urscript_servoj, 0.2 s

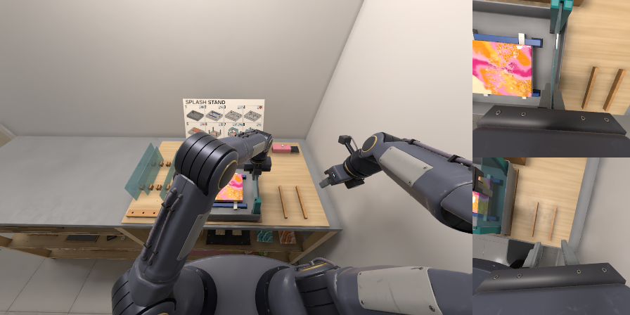R joints -104 14 -128 114 2 54 -41, 365 -330 261, 25 7 -97, 26 -97 0, 40. L joints -51 59 -26 75 6 61 30, 480 -88 136, 0 0 -100, -2 -100 0, 2. Torso joints 577. Base. Head 0 47. Camera 52 -2 731, 68 0 -73, 0 -100 0
servoj([-1.8162, 0.2363, -2.2285, 1.9917, 0.0403, 0.9481, -0.7153]) # right
rq_move(163) # right
servoj([-0.8862, 1.0213, -0.4545, 1.3094, 0.1087, 1.0642, 0.5164]) # left
rq_move(249) # left
set_torso([0.577])
set_base([0.000, 0.000, 0.0000])
set_head([-0.0008, 0.8197])

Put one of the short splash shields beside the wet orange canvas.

servoj([-1.8167, 0.2370, -2.2292, 1.9912, 0.0411, 0.9491, -0.7159]) # right
servoj([-0.8854, 1.0235, -0.4540, 1.3106, 0.1090, 1.0618, 0.5163]) # left
rq_move(208) # left
set_base([0.000, 0.000, -0.0002])
